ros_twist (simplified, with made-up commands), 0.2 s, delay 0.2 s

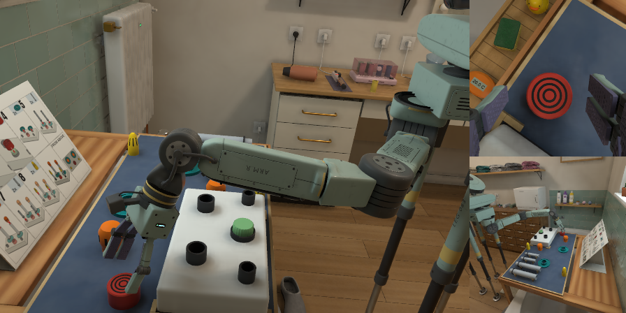R 854 401 86, 37 25 -89, 55 -83 0, 84. Base. Camera 671 929 603, 0 -89 -46, -100 -4 8

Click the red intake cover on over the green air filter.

twist: {linear: {x: 0.002, y: -0.001, z: -0.081}, angular: {x: 0.00, y: -0.02, z: 0.00}}
gripper: {position: 0.080}
cmd_vel: {linear: {x: 0.000, y: 0.000}, angular: {z: 0.00}}
